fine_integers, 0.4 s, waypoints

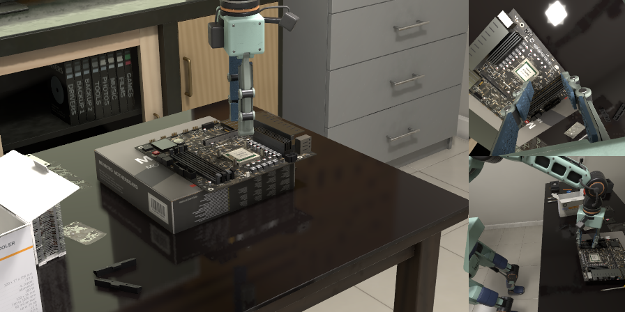R 668 22 922, 1 -1 -100, -91 42 -1, 54. Camera -322 778 1416, 73 -54 -42, -61 -80 -2
66779,2243,92214,-16918,26404,-181,5438

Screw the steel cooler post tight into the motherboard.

62806,2062,96612,-16965,26481,-135,9035
